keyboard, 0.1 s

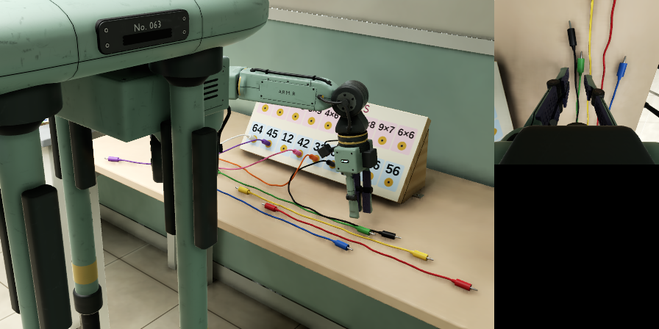R 264 582 1106, 16 98 -12, -60 0 -80, 26. Base. Camera 636, 1 40 92, 100 -3 0

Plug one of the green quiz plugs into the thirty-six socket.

> d12 r13 s3 q3 x1
